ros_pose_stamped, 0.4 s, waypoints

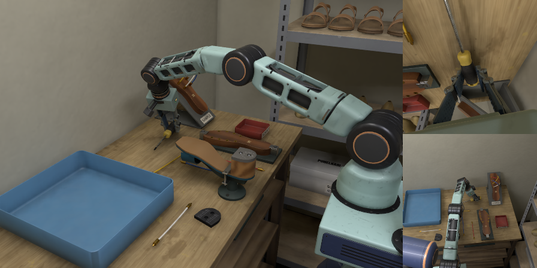R 728 -257 48, 8 -44 -90, 98 18 0, 33. Base. Camera 32 813 657, 42 -79 -45, -88 -47 0
pose: {position: {x: 0.7278, y: -0.2570, z: 0.0485}, orientation: {x: 0.622, y: 0.749, z: -0.147, w: 0.174}}
gripper: {position: 0.0325}
base: {forward: 0.0000, left: 0.0000, turn_left: 0.000}

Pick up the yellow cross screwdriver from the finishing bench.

pose: {position: {x: 0.7151, y: -0.2404, z: 0.1307}, orientation: {x: 0.622, y: 0.749, z: -0.147, w: 0.173}}
gripper: {position: 0.0278}
base: {forward: -0.0002, left: 0.0000, turn_left: 0.000}
